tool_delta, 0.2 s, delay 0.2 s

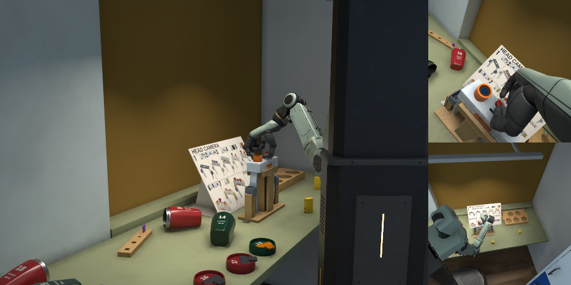R 177 325 1640, -5 100 2, -94 -6 32, 13, tips 22 33 128, 23 78 130, 8 53 88, -13 48 79. Base. Camera 1327, 0 16 99, 100 1 0

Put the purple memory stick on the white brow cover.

R500500494500500500499t500501500i500500500m499500501r500500501 B500500500
